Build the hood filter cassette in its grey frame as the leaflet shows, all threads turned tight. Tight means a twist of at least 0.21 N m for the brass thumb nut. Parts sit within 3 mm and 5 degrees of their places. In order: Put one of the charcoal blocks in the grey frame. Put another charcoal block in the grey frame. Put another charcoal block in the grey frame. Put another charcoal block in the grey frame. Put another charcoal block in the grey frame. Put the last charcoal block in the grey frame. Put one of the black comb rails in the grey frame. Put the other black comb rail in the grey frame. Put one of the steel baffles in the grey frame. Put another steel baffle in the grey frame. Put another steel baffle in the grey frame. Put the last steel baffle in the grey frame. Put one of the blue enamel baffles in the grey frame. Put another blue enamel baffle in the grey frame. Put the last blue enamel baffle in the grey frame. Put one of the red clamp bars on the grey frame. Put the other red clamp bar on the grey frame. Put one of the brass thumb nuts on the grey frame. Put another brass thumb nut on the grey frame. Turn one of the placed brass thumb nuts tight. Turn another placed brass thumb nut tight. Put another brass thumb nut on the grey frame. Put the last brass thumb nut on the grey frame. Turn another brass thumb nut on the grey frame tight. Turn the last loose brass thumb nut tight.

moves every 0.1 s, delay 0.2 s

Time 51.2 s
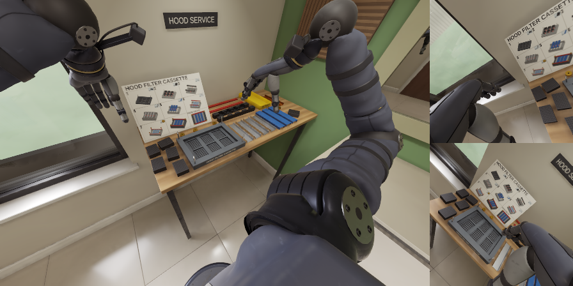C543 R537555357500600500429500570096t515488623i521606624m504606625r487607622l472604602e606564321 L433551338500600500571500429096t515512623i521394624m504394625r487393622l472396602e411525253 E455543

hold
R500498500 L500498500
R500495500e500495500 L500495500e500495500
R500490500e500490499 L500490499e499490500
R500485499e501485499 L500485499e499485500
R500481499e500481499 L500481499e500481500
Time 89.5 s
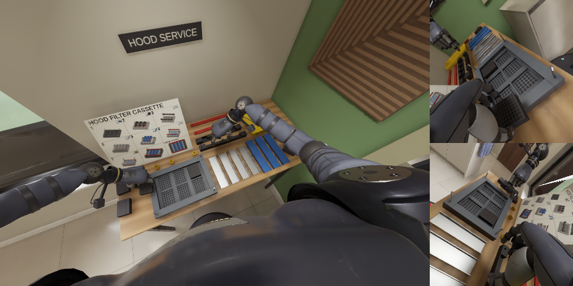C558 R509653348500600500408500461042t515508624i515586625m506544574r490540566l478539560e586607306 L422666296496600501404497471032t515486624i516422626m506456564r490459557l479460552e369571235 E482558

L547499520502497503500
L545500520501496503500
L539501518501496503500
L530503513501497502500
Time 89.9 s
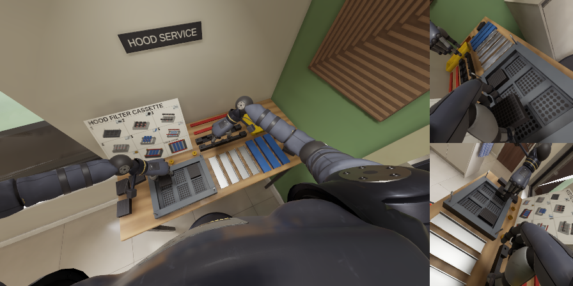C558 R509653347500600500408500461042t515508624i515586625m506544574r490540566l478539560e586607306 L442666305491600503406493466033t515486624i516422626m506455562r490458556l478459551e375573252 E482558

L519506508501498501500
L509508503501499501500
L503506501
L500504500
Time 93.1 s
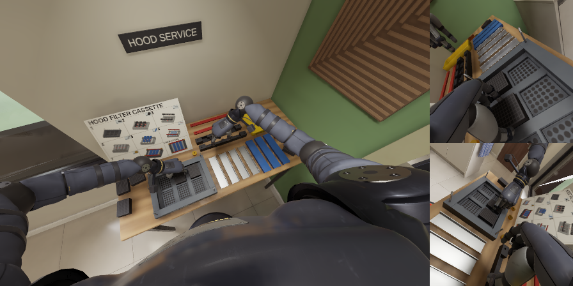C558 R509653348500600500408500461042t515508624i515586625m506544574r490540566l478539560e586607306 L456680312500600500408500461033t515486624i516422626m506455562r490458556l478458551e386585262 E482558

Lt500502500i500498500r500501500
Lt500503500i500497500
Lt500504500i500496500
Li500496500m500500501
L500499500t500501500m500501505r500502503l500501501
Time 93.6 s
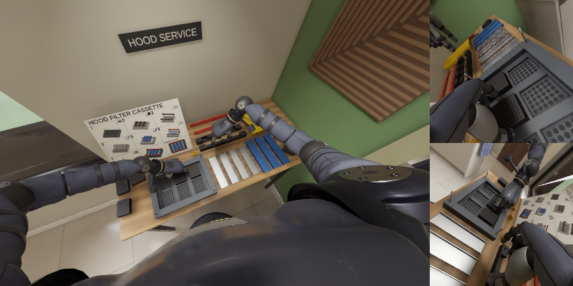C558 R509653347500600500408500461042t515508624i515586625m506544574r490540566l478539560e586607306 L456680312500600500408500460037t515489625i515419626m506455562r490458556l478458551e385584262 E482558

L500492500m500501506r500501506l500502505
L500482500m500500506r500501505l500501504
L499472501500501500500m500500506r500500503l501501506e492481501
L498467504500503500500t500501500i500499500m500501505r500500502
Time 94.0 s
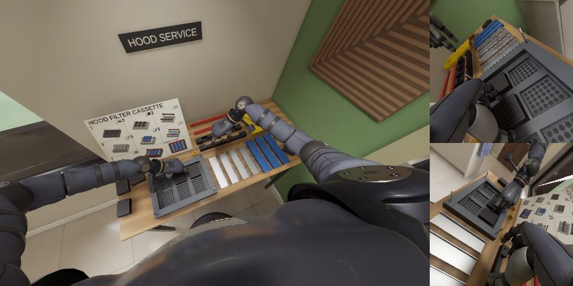C558 R509653347500600500408500461042t515508624i515586625m506544574r490540566l478539560e586607306 L456678312500600500408500460041t515492625i515416626m506456567r490460559l478460552e385584262 E482558

L496475510500508500500m500501504r500500502l501501504
R500500500 L492486516500513500500r500500502l500500502
L488495518499516500500r500500502
L484500515499518500500r500500502
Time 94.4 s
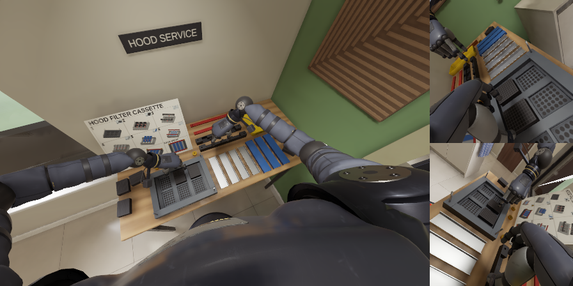C558 R509653348500600500408500461042t515508624i515586625m506544574r490540566l478539560e586607306 L455667315500600500406500466041t515492625i515415626m506457573r490460563l479461558e382577263 E482558

L481502508500519500500
L477503502501519500500
L474505496500519500500
L473505494500519500500e501501501
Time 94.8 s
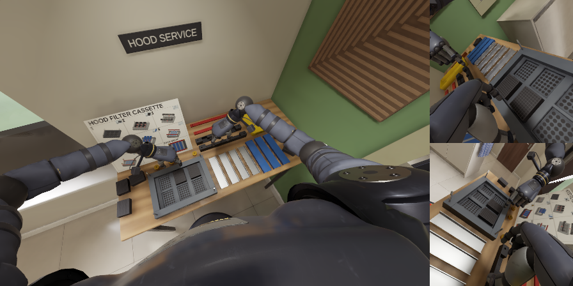C558 R509653347500600500408500461042t515508624i515586625m506544574r490540566l478539560e586607305 L448666320500600500400500491041t515492625i515415626m506457574r490460565l479461559e385580264 E482558

L473505494500519500500e501499502
L473505494500519500500e502499503
L473505494500519500500
L473505494500518501500
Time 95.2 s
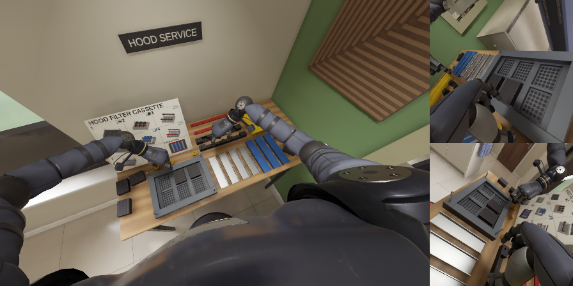C558 R509653348500600500408500461042t515508624i515586625m506544574r490540566l478539560e586607306 L438667319500600500401500517041t515492625i515415626m506457574r490460565l479461559e385581265 E482558

L473504494500518501500
L472504494500519500500
L473505494500519500500
L473505494500519501500
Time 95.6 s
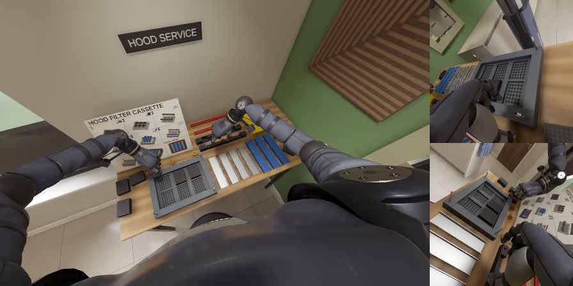C558 R509653348500600500408500461042t515508624i515586625m506544574r490540566l478539560e586607306 L424670316500600500412500547041t515492625i515415626m506457574r490460565l479461559e387581266 E482558

L473505494499519501500
L473505494500518500500e505498508
L475504494500517500500
L476503495500516501500
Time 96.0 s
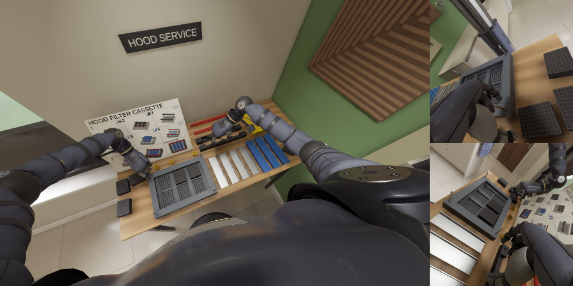C558 R509653348500600500408500461042t515508624i515586625m506544574r490540566l478539560e586607306 L412672313500600500429500570041t515492625i515415626m506457574r490460565l479461559e389582268 E482558

L482503495500513501500
L489502497500508500500
L495501499
hold
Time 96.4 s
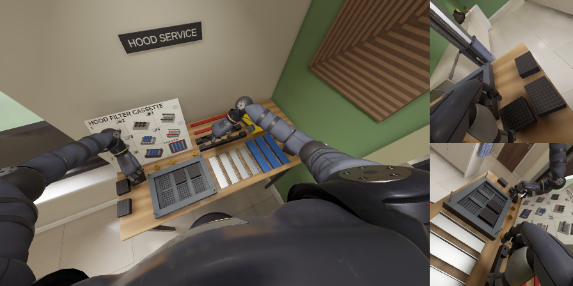C558 R509653348500600500408500461042t515508624i515586625m506544574r490540566l478539560e586607306 L402674311500600500447500585041t515492625i515415626m506457574r490460565l479461559e390582270 E482558

hold
L501504499
L502509499500501501500
L501513500
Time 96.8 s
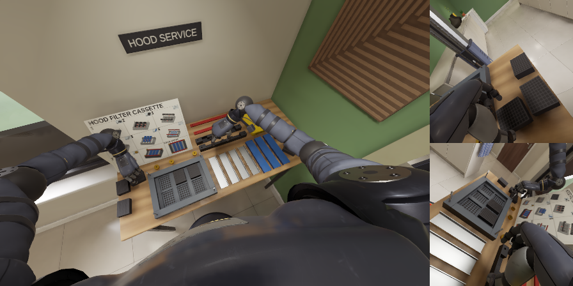C558 R509653348500600500408500461042t515508624i515586625m506544574r490540566l478539560e586607306 L401674310500600500450500586041t515492625i515415626m506457574r490460565l479461559e390582270 E482558

L500515500
L500512500
L500507500t500497500i500503500
L500503500t500496500i500504500
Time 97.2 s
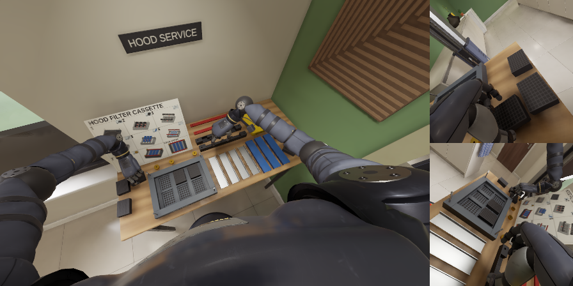C558 R509653348500600500408500461042t515508624i515586625m506544574r490540566l478539560e586607306 L401679310499600500450500587041t515492625i515415626m506457574r490460565l479461559e393585271 E482558

hold
Lt500496500i500504500
Li500504500
Lt500497500i500505500
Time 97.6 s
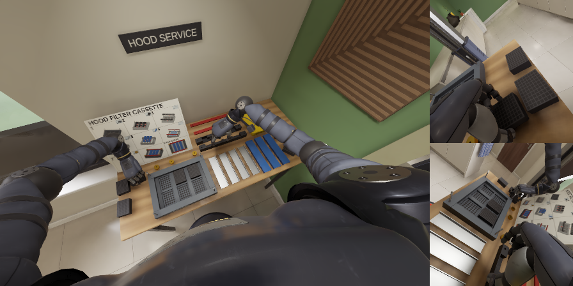C558 R509653348500600500408500461042t515508624i515586625m506544574r490540566l478539560e586607306 L401681310499600500450500587036t515489625i515418626m506457574r490460565l479461559e395587272 E482558

Lt500499500i500503500
Lt501493499i501507499m500500498r500500499l500500499
Lt501487498i501512498m500500497r500500497l501500497
L500498500t501486498i501513498m500500497
L500492500t501484498i501515498m500500497r500500497
L500483500500499500500m500500497r500500497l500500498
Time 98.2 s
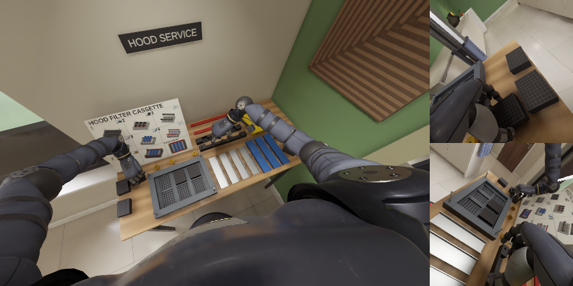C558 R509653348500600500408500461042t515508624i515586625m506544574r490540566l478539560e586607306 L401681310499600500450500587033t515487624i515421625m506456572r490460564l479461558e395587272 E482558

L501473498m500500497l500500498e482480494
L502466495500497500500m500500497r500500497l500500498
L504468490500493500500m500500497r500500497l500499498
L506474485499489501500
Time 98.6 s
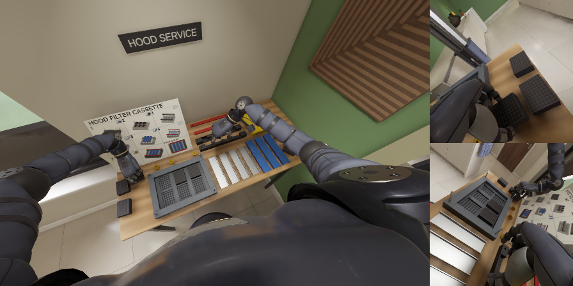C558 R509653347500600500408500461042t515508624i515586625m506544574r490540566l478539560e586607306 L401674310499600500450500586032t515486624i515422625m506456568r491460561l479461555e390582270 E482558

L510480481499486501500m500500497r499499498l500499498
L514485480499483501500
L517490482499482501500
L520493485499482501500m500499499r500499499l500499498e489494483
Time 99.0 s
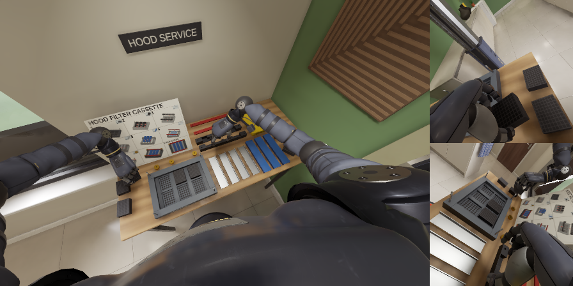C558 R509653348500600500408500461042t515508624i515586625m506544574r490540566l478539560e586607306 L404662304498600500437499578032t515486624i515422625m506456565r490460558l479460553e380574261 E482558

L525495490500482501500e492494487
L528497494500482502500
L530498496499482502500r500498499
L531499498499482501500
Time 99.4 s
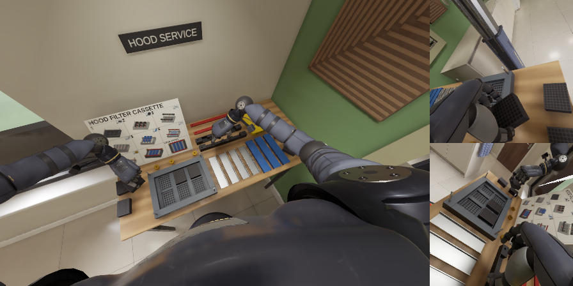C558 R509653348500600500408500461042t515508624i515586625m506544574r490540566l478539560e586607306 L413659298496600498418498558033t515486624i515422625m506456563r490459557l478458551e375571253 E482558

L531500498500482501500
L531500497500483501500
L531500498499483501500e500500501
L532500498499482501500e501499503
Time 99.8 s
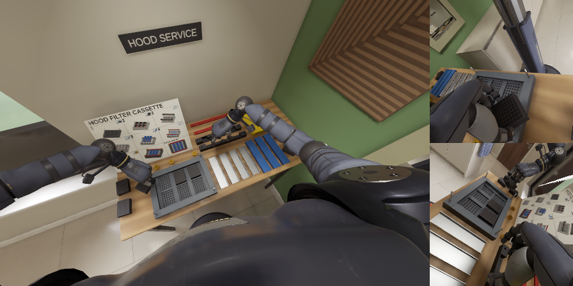C558 R509653348500600500408500461042t515508624i515586625m506544574r490540566l478539560e586607306 L427658296494600496406496533033t515486624i515422625m506455563r490457556l478458551e374572250 E482558

L531499498500482502500
L531500498500482502500
L532500498500482501500
L531500497499482501500
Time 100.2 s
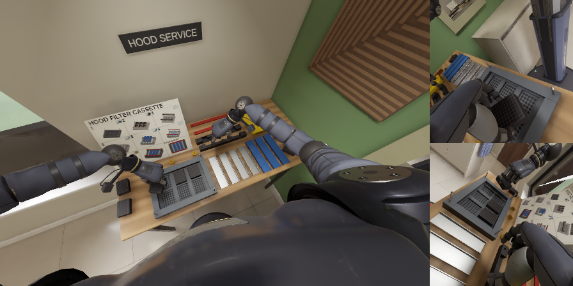C558 R509653348500600500408500461042t515508624i515586625m506544574r490540566l478539560e586607306 L440659295493599493400493507033t515486624i515422625m506455563r490457556l478458551e374572251 E482558

L531500498499482502500
L530501498500482502500
L527505498500485501500
L521510498500488501500e509512508
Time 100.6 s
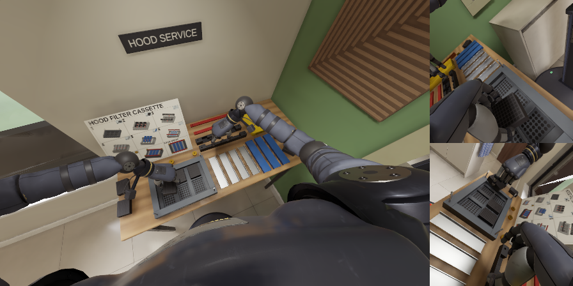C558 R509653348500600500408500461042t515508624i515586625m506544574r490540566l478539560e586607306 L454659295493599490402491480033t515486624i515422625m506455563r490457556l478458550e377574255 E482558

L513517499500492500500
L507522499500496500500
L502520499500498500500
L500514500t500485498i502515498
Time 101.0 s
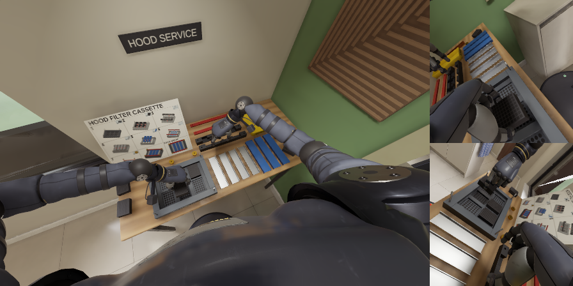C558 R509653348500600500408500461042t515508624i515586625m506544574r490540566l478539560e586607306 L463663294493599489408489463033t515486624i515422625m506455563r490457556l478458550e380579258 E482558

L499507500
hold
L500500500
hold
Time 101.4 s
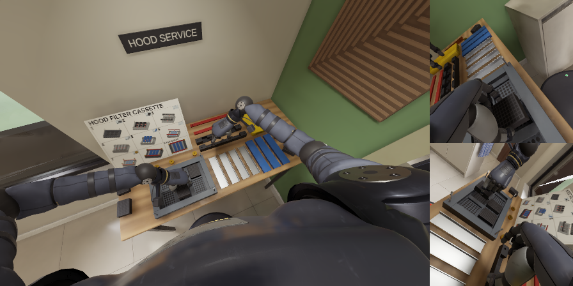C558 R509653348500600500408500461042t515508624i515586625m506544574r490540566l478539560e586607306 L464670294493599488408489461033t514486624i516422625m506455563r490457556l478458550e382583258 E482558

hold
L500503501
L499506502
L499507502499500500500
L500507501
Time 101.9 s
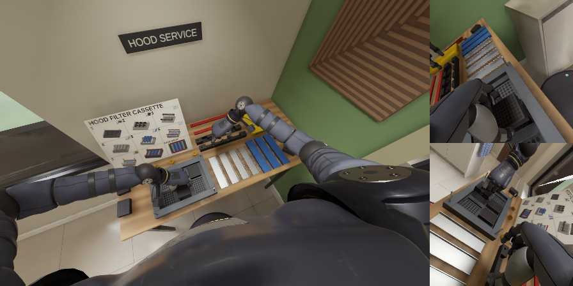C558 R509653348500600500408500461042t515508624i515586625m506544574r490540566l478539560e586607306 L464670294493599489408489461033t514486624i516422625m506455563r490457556l478458550e383583259 E482558

L500509500
L500511499
L500511499
L500508500
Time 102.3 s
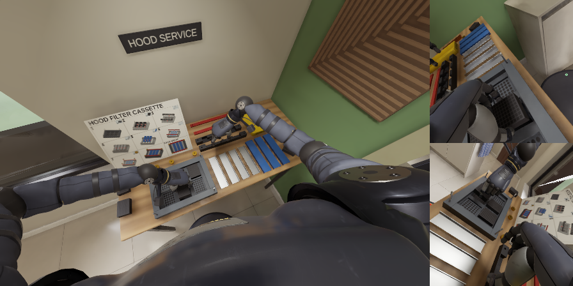C558 R509653348500600500408500461042t515508624i515586625m506544574r490540566l478539560e586607306 L464673295493599488408489461033t514486624i516422625m506455563r490457556l478458550e384585259 E482558

L501504502
L501502503501500500500t502485498
L500502501503500499500
L499503499505500497500
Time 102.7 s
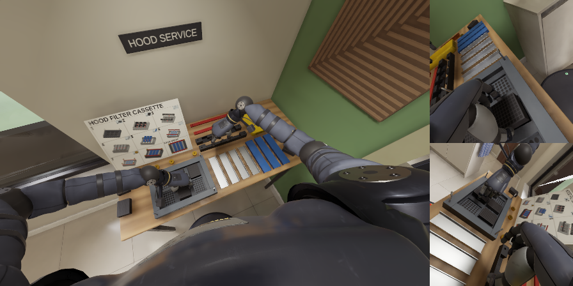C558 R509653348500600500408500461042t515508624i515586625m506544574r490540566l478539560e586607306 L464678295493599488408489461033t514486624i516422625m506455563r490457556l478458550e385587260 E482558

L499503497506500496500
L499503497506500497500
L499503497505500498500
L499503498504500498500
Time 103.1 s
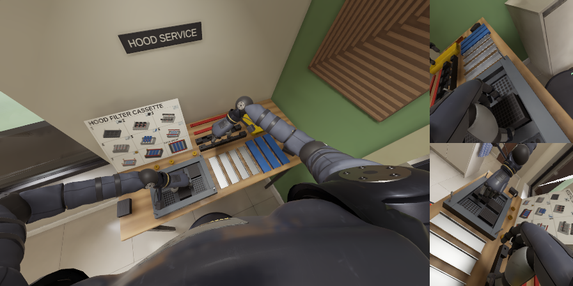C558 R509653348500600500408500461042t515508624i515586625m506544574r490540566l478539560e586607306 L464679295497600494408495461033t515487624i516422625m506455563r490457556l478458550e384588256 E482558

L499502499
hold
L500500500
hold
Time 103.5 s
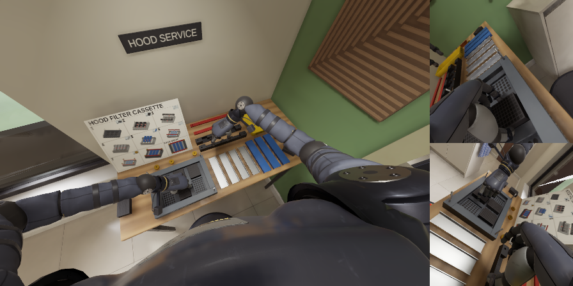C558 R509653348500600500408500461042t515508624i515586625m506544574r490540566l478539560e586607306 L464680294500600500408500461033t515487624i516422625m506455563r490457556l478458550e383590253 E482558

Lt501488499i500511499
Lt500496500i500504500
Lt500501500i500499500
Lt500502500i501498500
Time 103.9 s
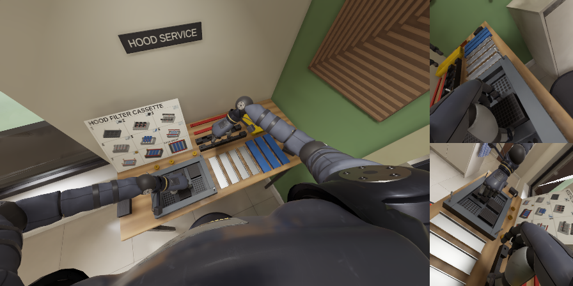C558 R509653348500600500408500461042t515508624i515586625m506544574r490540566l478539560e586607306 L464680294500600500408500461033t515487624i516422625m506455563r490457556l478458550e383590253 E482558

Lt500503500i500497500
Lt500504500i500497500
Lt500503500i500497500m500500501
L500499500t500501500m500501505r500501502l500501501
L500491500i500499500m500502507r500502506l501502505
L499482500m500501507r500502505l500502504
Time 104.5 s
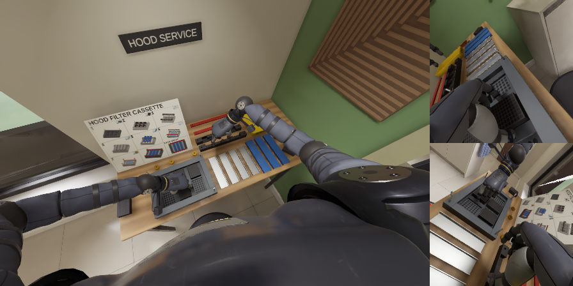C558 R509653348500600500408500461042t515508624i515586625m506544574r490540566l478539560e586607306 L464680294500600500408500461039t515491624i516418626m506455563r490457556l478458550e383590253 E482558

L496473498i499499500m500500506r500503505l501501506
L489469496t500501500i499498500r500502503
L477475492r500501503l501500504e482473489
L466485488500501500500m500500501l500500502
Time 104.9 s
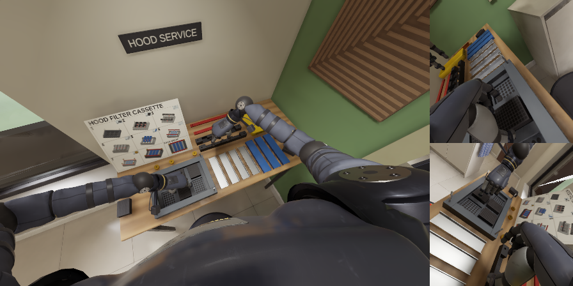C558 R509653347500600500408500461042t515508624i515586625m506544574r490540566l478539560e586607306 L463673294500600500408500461040t515491624i516416626m506457572r490460561l478461555e380586251 E482558

L457493485500502500500
L450498483499502500500r500499501
L448500483499502499500r500499501
L448500483r500499501
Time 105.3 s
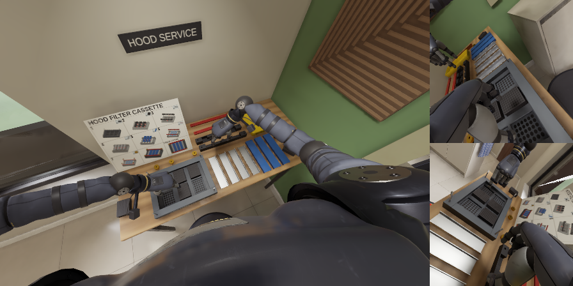C558 R509653347500600500408500461042t515508624i515586625m506544574r490540566l478539560e586607306 L449665289499600500408499462041t515492624i515415626m506457574r490461564l479461559e372573243 E482558

L449500482500502500500
L449501482500503500500r500500501
L450503484
L453506487500502500500
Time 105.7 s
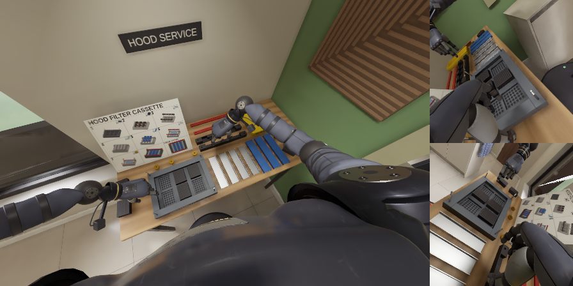C558 R509653348500600500408500461042t515508624i515586625m506544574r490540566l478539560e586607306 L426665281500600500407500464041t515492624i515414626m506457574r490460565l479461559e367566227 E482558

L457513492500502500500
L461518496500502501500
L471517499500502501500e501505507
L481513501
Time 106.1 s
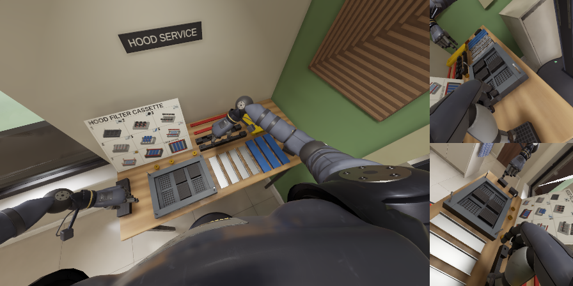C558 R509653348500600500408500461042t515508624i515586625m506544574r490540566l478539560e586607306 L405668275501600500406501466041t515492624i515414626m506457574r490460566l479461559e366565216 E482558

L490507501
hold
hold
hold
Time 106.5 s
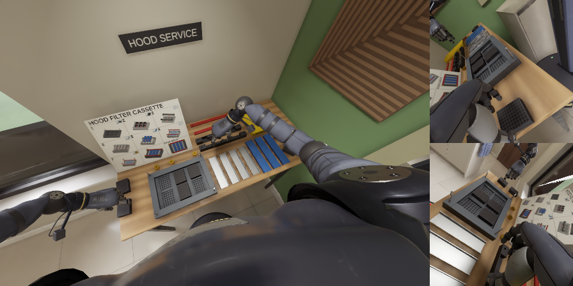C558 R509653347500600500408500461042t515508624i515586625m506544574r490540566l478539560e586607306 L396674275500600500405500468041t515492624i515414626m506457574r490460566l479461559e367567218 E482558

L500503500
L500508500
L500513500500501500500
L500515500
